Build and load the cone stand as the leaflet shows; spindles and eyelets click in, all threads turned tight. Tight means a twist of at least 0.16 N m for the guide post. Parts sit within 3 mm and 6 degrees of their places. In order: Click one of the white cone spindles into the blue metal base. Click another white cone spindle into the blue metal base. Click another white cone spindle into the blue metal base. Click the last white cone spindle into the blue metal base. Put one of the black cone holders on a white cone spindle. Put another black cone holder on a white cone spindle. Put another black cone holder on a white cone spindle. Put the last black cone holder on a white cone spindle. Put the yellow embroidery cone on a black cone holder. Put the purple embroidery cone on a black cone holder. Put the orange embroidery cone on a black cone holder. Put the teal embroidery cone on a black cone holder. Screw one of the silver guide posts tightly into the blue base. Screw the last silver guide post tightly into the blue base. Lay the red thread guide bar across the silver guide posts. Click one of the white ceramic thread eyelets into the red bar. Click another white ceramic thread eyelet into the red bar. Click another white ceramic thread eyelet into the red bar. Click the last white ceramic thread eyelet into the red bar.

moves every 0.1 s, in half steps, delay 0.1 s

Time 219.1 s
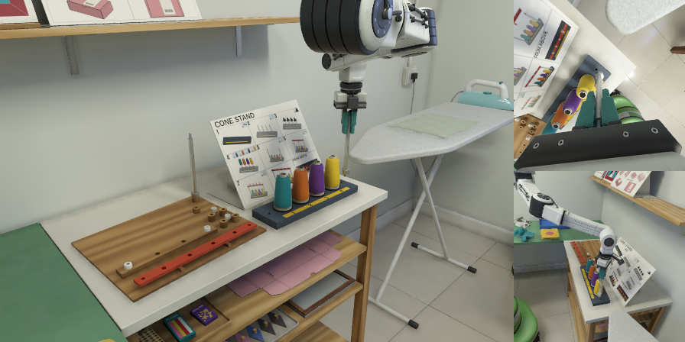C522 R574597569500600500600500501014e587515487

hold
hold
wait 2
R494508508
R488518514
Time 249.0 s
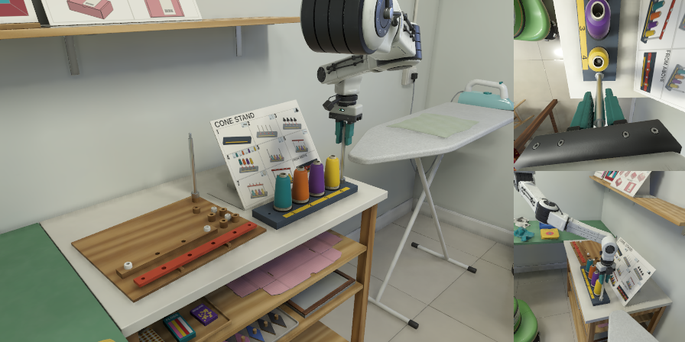C522 R571607572500600500417500556024e580523490

R502500498500392500500e502496500
R500500500500392500500
R500500500500390500500
R500498500500390500500e498498504
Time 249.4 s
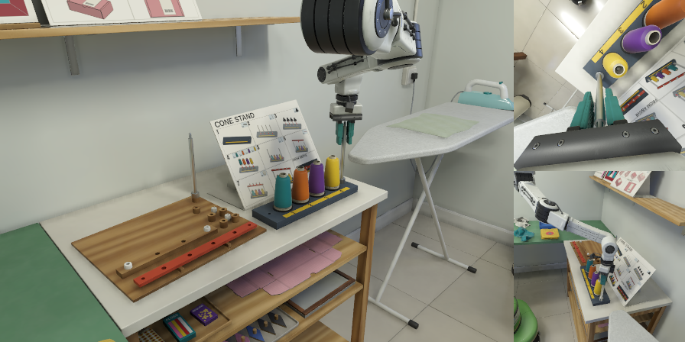C522 R572607572500600500402500482024e581522490

R500500500500390500500
R500498500500390500500
R500500500500390500500e498498502
R500498500500392500500
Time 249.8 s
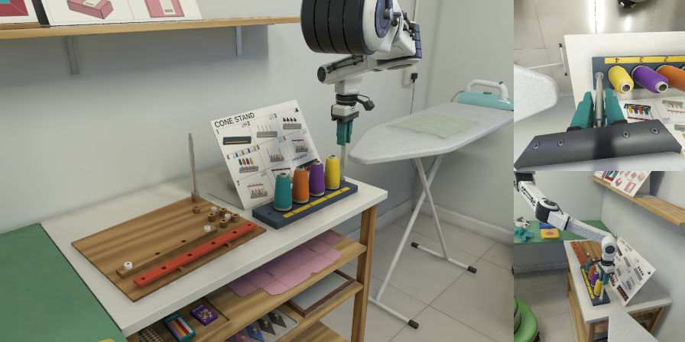C522 R571607572500600500443500418024e580523490

R500498500500392500500
R500500500500390500500e498498500
R502500500500390500500
R500500500500398500500
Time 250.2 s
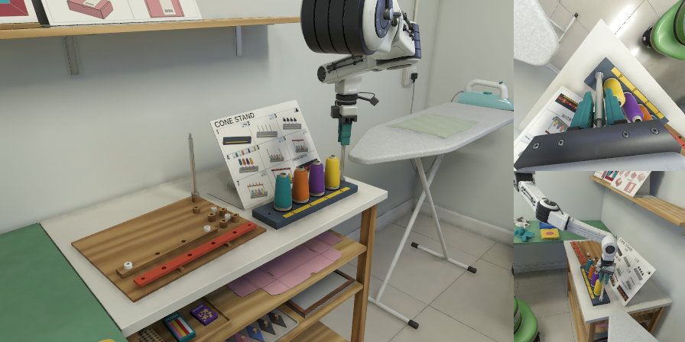C522 R571607572500600500517500401024e580522490

R500500498500434500500
hold
hold
R500500500502500500476
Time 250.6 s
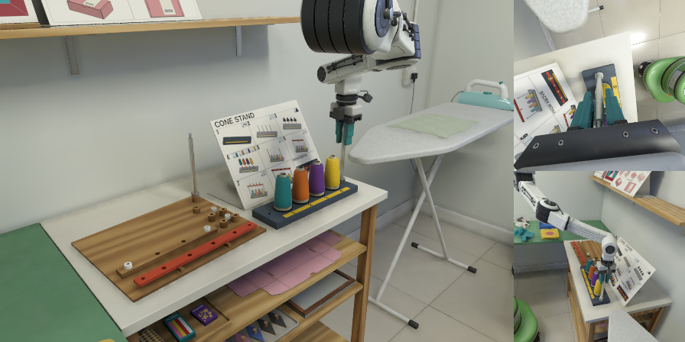C522 R572607572500600500561500421024e580522490

hold
R500498500500500500500
hold
hold
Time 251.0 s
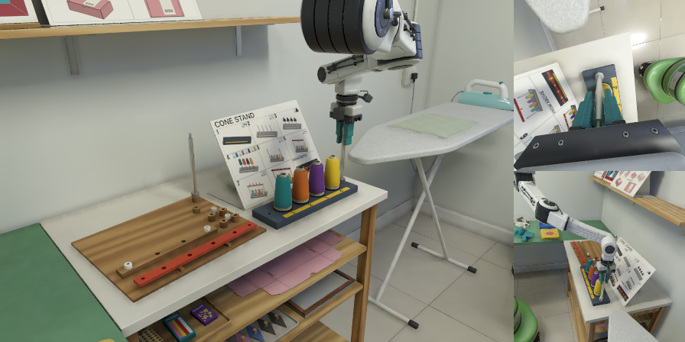C522 R572607572500600500562500421016e581522490

hold
hold
hold
R500500500500542500500e498496504
R500500500500586500500
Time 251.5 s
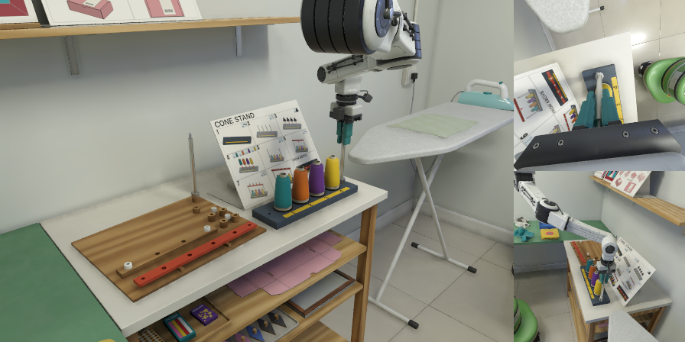C522 R571607572500600500560500420014e580522490

R500500500500608500500
R500500500500608500500e500500500
R500500500500608500500
R500500500500608500500
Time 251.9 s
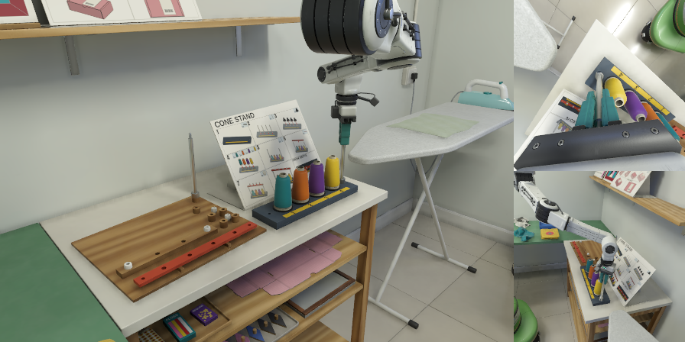C522 R571607572500600500480500402014e580522490

R500500500500608500500e500498498
R500500500500610500500
R500500500500610500500
R500500500500608500500e500500500
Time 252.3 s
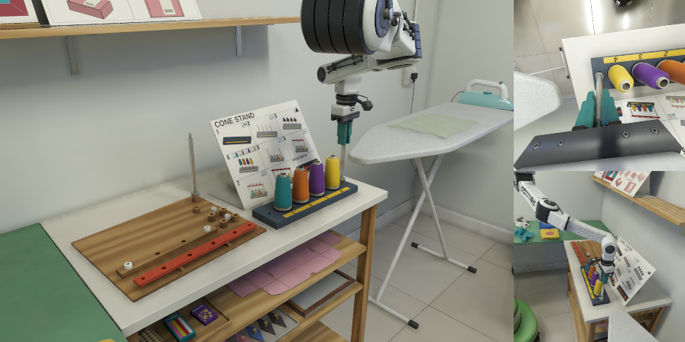C522 R571607572500600500417500444014e580523490

R500500500500608500500
R500500500500608500500
R500500500500608500500e500498498
R500500500500608500500
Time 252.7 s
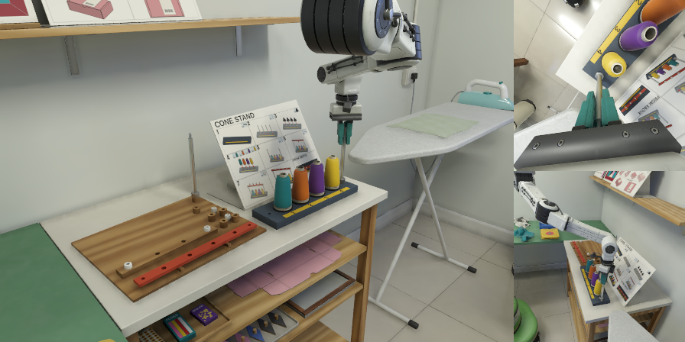C522 R571607572500600500400500508014e581523490

R500500500500610500500
R500500500500610500500e500500500
R500500500500610500500
R500500500500604500500
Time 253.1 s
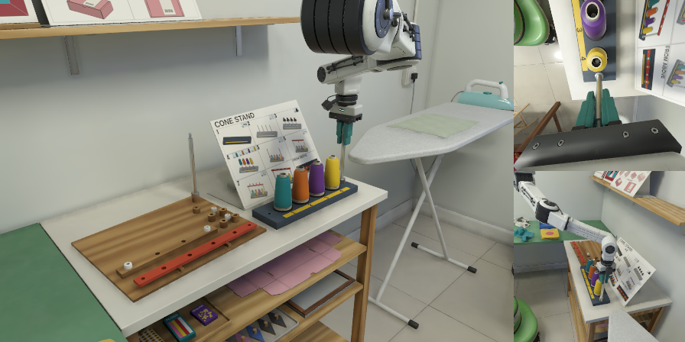C522 R571607572500600500442500581014e580523490

R500500500500568500500
hold
hold
hold
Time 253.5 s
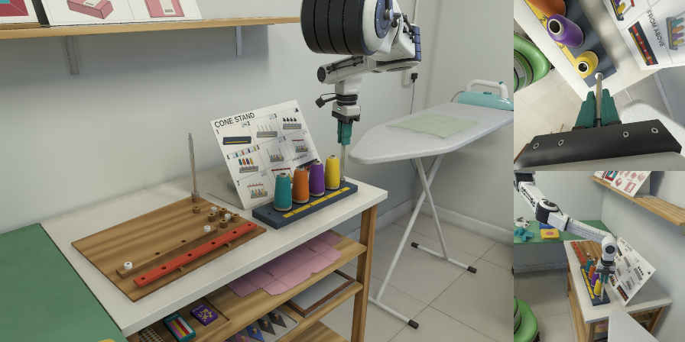C522 R571607572500600500468500595014e580523490

R500500500500538500500e498494502
R500500500500568500500
R500500500500556500500
hold
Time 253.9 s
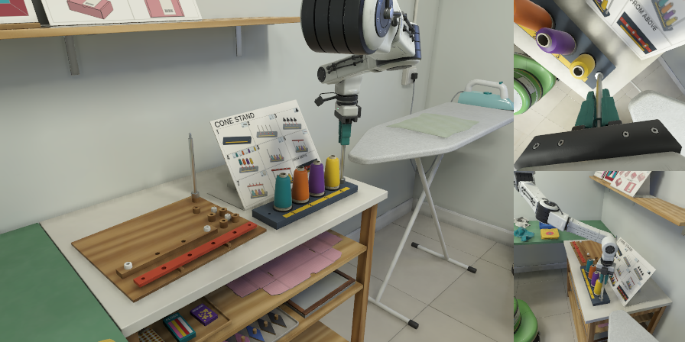C522 R571607572500600500499500600014e580523490

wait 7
R500500500500502500516
hold
hold
R500500500500500500500
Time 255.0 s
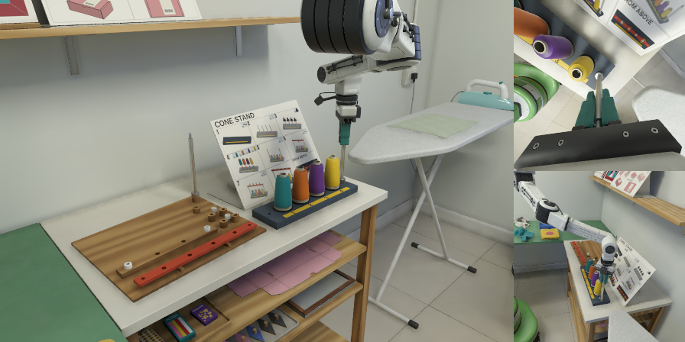C522 R571607572500600500501500600021e580523490

hold
hold
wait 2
R518494498500496504500
R538490495500490508500
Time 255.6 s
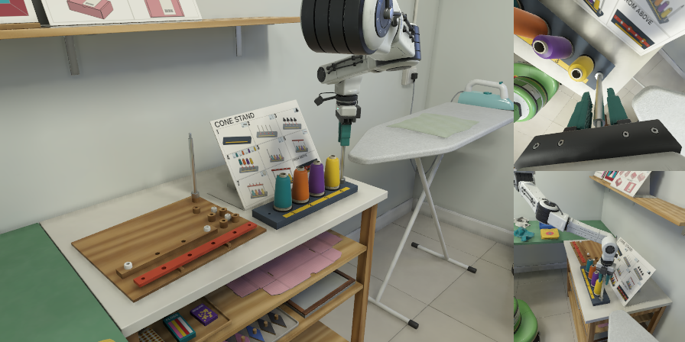C522 R572607572500600500500500600030e581523490

R556484487500484516500
R560478479498480520500
R555472467498478520500e540488477
R543472459498480518500e546484473
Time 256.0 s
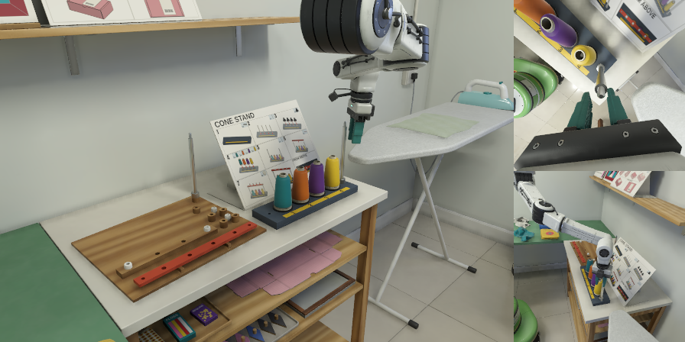C522 R581604569490600499491500600030e585523487

R529482458498486514500
R517490464498492510500
R508496478
R502498492498498502500
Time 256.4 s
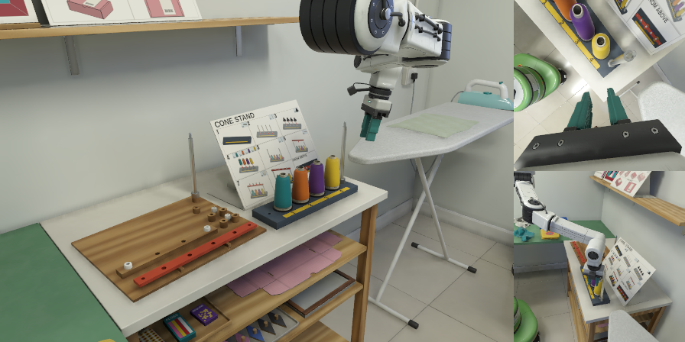C522 R588601562480598497480499598030e594521481

hold
hold
hold
B499498500
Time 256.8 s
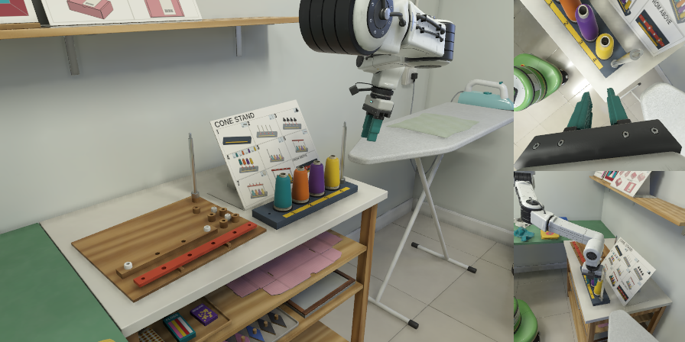C522 R588600561479598495479500598030e594521480

B497494499
B495488498
B492482496
B489476495
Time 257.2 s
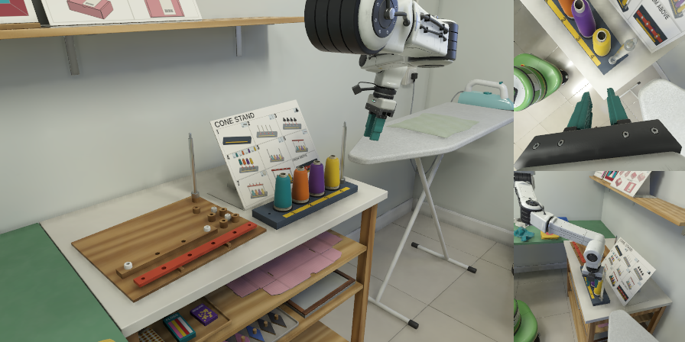C522 R592600563479598496479500598030e597521482

B487472495
B485468494
B483465493
B482462493
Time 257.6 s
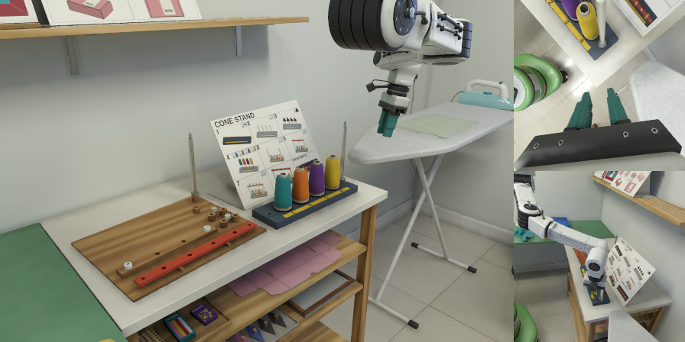C522 R606600573479598496481500598030e609521491

B482461493
B483462493
B483464493
B484466493
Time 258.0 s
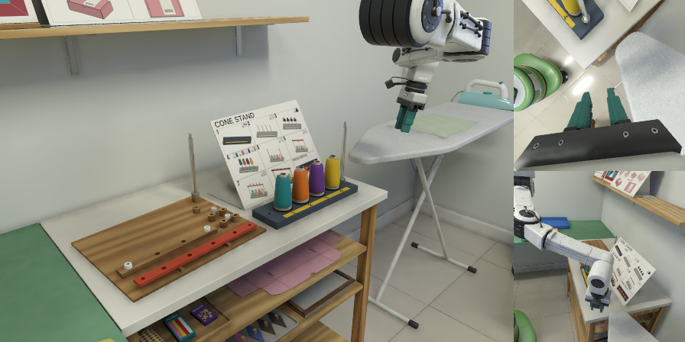C522 R627600586479598496484500599030e629521505

B485469494
B487473495
B490478496
B493484496
